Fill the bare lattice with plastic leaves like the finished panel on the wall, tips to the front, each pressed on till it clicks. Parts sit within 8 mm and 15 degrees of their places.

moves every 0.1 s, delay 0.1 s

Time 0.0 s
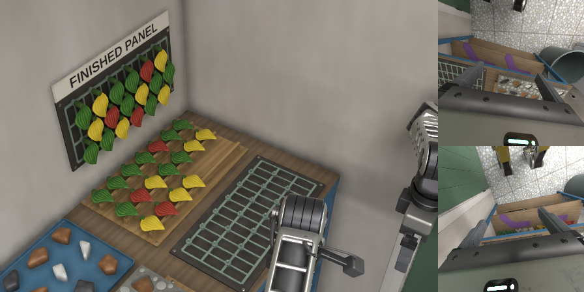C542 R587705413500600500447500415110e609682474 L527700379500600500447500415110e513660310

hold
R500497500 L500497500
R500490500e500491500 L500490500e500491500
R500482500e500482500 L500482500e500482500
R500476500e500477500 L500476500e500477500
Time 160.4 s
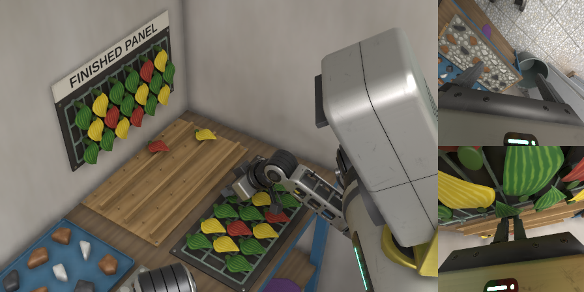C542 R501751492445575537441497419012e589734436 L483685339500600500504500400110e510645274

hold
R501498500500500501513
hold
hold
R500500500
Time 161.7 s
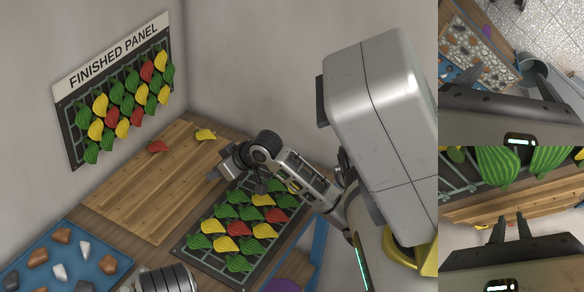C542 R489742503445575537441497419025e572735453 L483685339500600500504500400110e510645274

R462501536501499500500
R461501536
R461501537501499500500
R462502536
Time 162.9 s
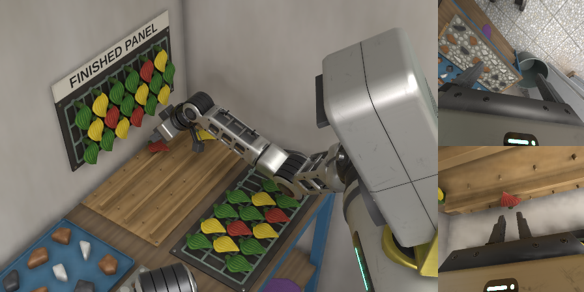C542 R454743537445574538443500418025e541720474 L483685339500600500504500400110e510645274

hold
R497504501
R494508503
R490513506
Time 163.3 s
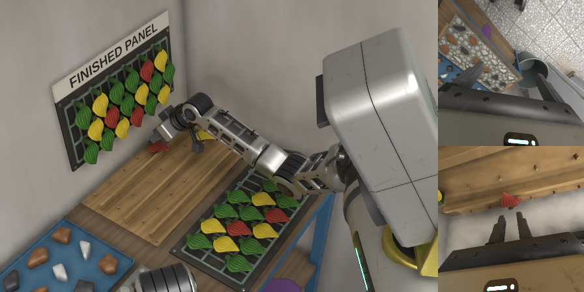C542 R453744537444574538443500418025e540719474 L483685339500600500504500400110e510645274

R488516508
R489515508
R491512506500500500496
R493508504
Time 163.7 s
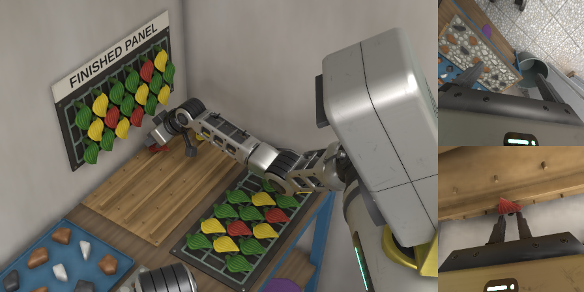C542 R449751540444574538444500417021e535717474 L483685339500600500504500400110e510645274

R496506503500500500496
hold
R500501500500500500496
hold
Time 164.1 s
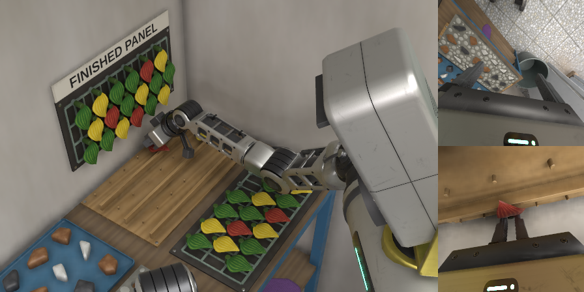C542 R448752541444574538444500417013e534716475 L483685339500600500504500400110e510645274

R500500499500500500497
hold
R500500500500500500497
R500500500500500500497
R500500500500500500497
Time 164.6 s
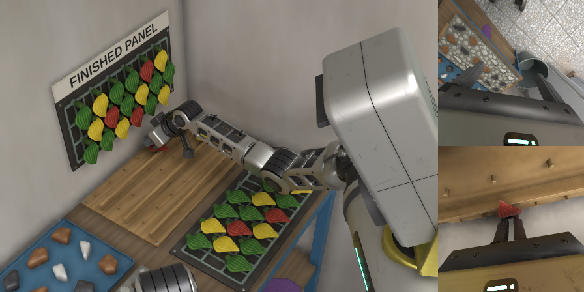C542 R448752541444574538444500417011e534716474 L483685339500600500504500400110e510645274

hold
R500500500500500500497
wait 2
R500496500
R500491499
R503487497
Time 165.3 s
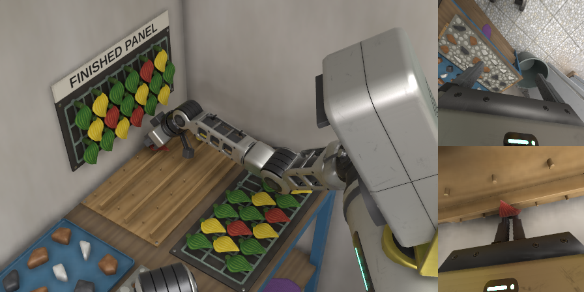C542 R448751541445574538444500417009e534716475 L483685339500600500504500400110e510645274

R508484495
R518480489
R527477483e525516495
R537484478e533520490
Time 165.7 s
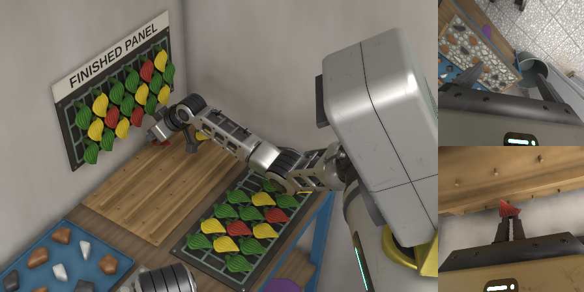C542 R453743538444574538444500417009e541720474 L483685339500600500504500400110e510645274

R543493475e539522486
R546499473499500500500
R547501473
R547502473499500500500
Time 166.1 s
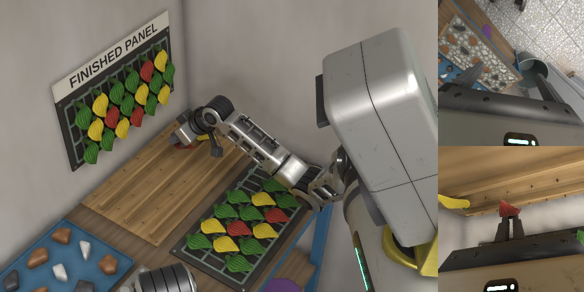C542 R471740526444574538444500417009e559729467 L483685339500600500504500400110e510645274

R547502473499500500500
R547501473498500500500
R547501473
R545502474499500500500
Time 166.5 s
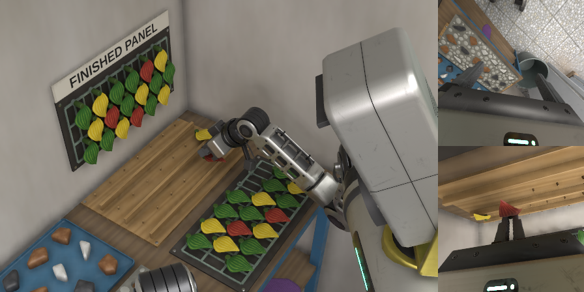C542 R491740515444574537444498418009e576733456 L483685339500600500504500400110e510645274

R542504476499500500500
R533509481
R523515486499500500500
R512517493
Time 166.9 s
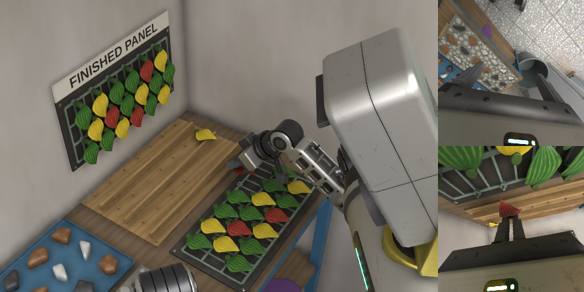C542 R507743505444575536444497418009e590733444 L483685339500600500504500400110e510645274

R504514498
R501508500
R500503500
hold
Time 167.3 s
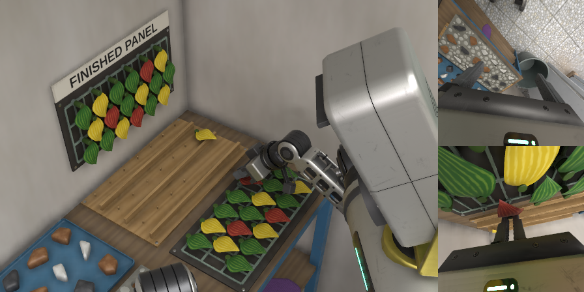C542 R509748504444575536443497418011e591733441 L483685339500600500504500400110e510645274

R500500500500500500506
R500500500
R500501499
R501502499
R501504499
R501506500
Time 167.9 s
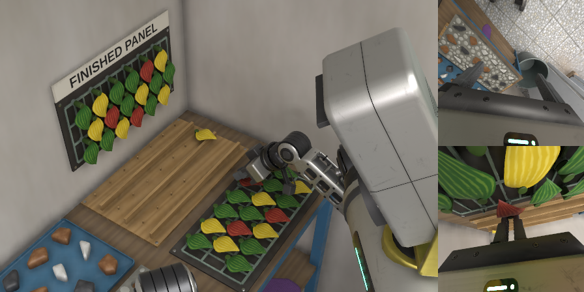C542 R509748504444575536443497418012e592733440 L483685339500600500504500400110e510645274

R500505500
hold
hold
hold
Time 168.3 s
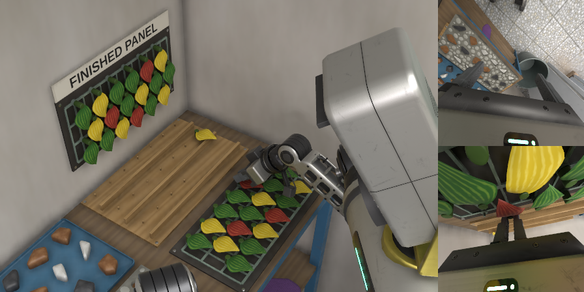C542 R509750504444575536443497418012e592733440 L483685339500600500504500400110e510645274

R500504500500500500492
R500509500
R500511500
R500511500
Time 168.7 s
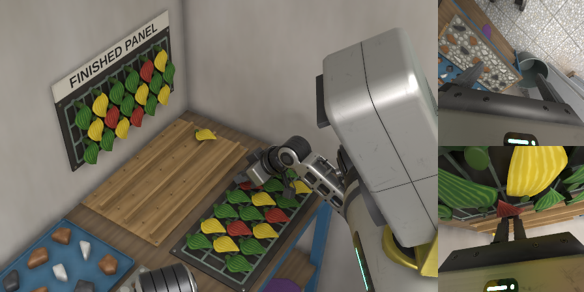C542 R509751504443574537444497418011e592733439 L483685339500600500504500400110e510645274

R500505500
R501499500
R501498500
hold
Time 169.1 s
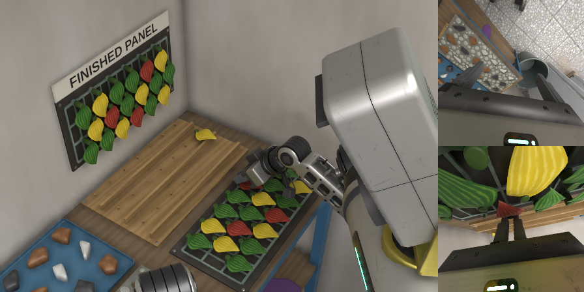C542 R509751504444575536444497418011e592733439 L483685339500600500504500400110e510645274

hold
hold
R500498500500500500513
hold
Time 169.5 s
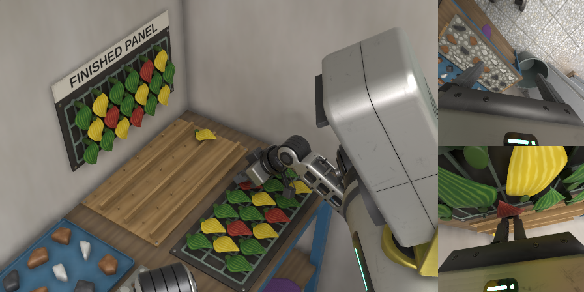C542 R509751504444575536444497418024e592733439 L483685339500600500504500400110e510645274

hold
hold
R500499500
R497493502
R492487507
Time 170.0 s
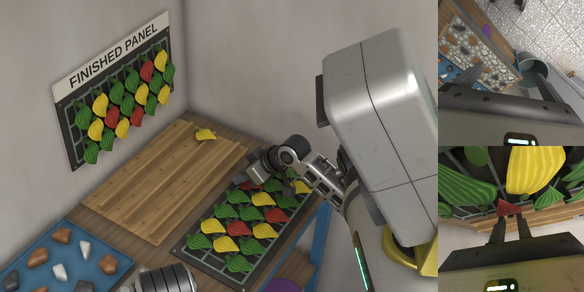C542 R509749504444575536443497418024e591733441 L483685339500600500504500400110e510645274

R484481517499500499500
R478479527498500497500e469499540
R476486537497500495500
R476495544497500494500
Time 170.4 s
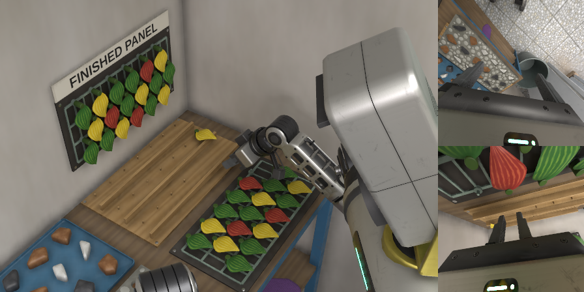C542 R501742515447578534443497418024e580732456 L483685339500600500504500400110e510645274

R476499547497500494500
R476500547497500494500
R476501547497500494500
R478502545497500493500
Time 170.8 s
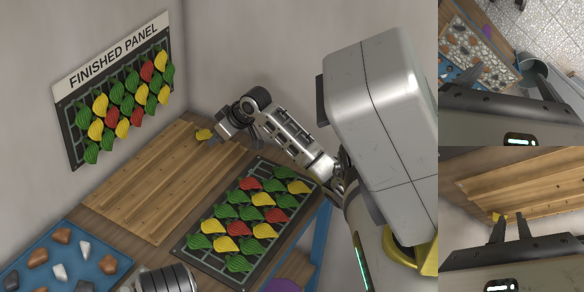C542 R490742535454584529443498418024e566723475 L483685339500600500504500400110e510645274

R482502538497499493500
R485501530497499494500
R490501520497500494500
R494501513498500494500
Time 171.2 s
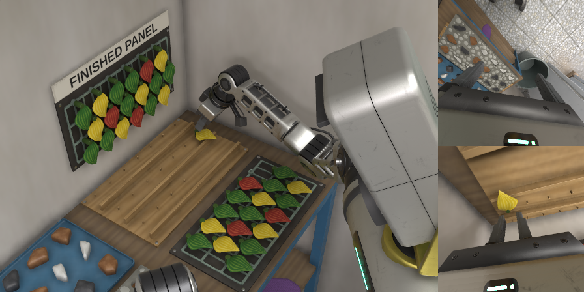C542 R484742549463590525444499417024e554712486 L483685339500600500504500400110e510645274

R498501506499500496500
hold
hold
hold
R498505501
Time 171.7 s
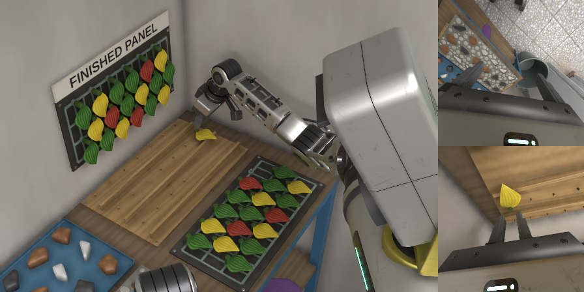C542 R484742550466591524444501417024e552709487 L483685339500600500504500400110e510645274

R497510503
R495516504
R493520504
R493520504
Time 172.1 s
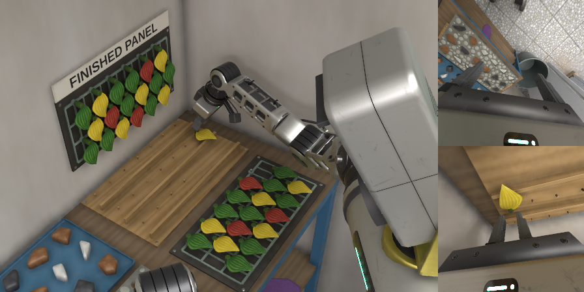C542 R482748552466591524444500417024e549709487 L483685339500600500504500400110e510645274

R494516504500500500496
R496510503
R497506502500500500496
R499503501
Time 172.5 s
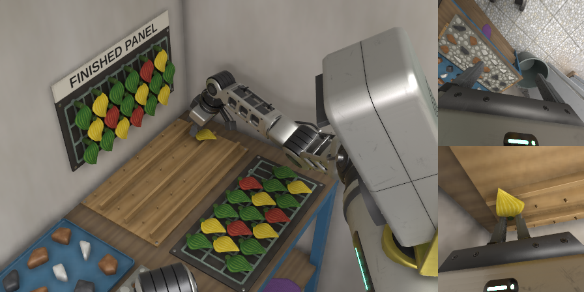C542 R480754553466591523444500417017e546708487 L483685339500600500504500400110e510645274

R500501500500500500496
R500500500
R500500500500500500497
hold
